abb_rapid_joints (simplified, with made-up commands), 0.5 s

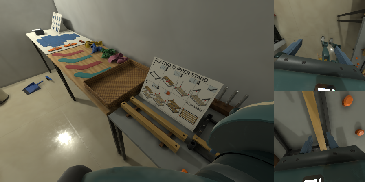R joints 31 109 -90 128 -116 39 13, 148 -456 872, -5 -2 -100, -33 95 0, 46. L joints 117 68 -102 112 -76 98 -136, 399 319 1153, 0 0 -100, 0 -100 0, 110. Torso joints 482. Base. Camera 104 -36 1416, 67 -32 -67, -43 -90 0
T_ROB_R: MoveAbsJ [31.0,109.4,-89.7,127.8,-116.5,38.5,12.9], v10, fine, tool0;
T_ROB_R: g_MoveTo 46.1;
T_ROB_L: MoveAbsJ [116.8,68.0,-102.1,111.7,-76.0,98.2,-136.2], v10, fine, tool0;
T_ROB_L: g_MoveTo 110.0;
Set_torso [481.7];
Set_base [0.0,0.0,0.0];

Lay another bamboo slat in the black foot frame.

T_ROB_R: MoveAbsJ [37.1,95.6,-73.9,125.1,-108.1,59.9,16.1], v300, fine, tool0;
Set_base [0.1,0.1,0.0];
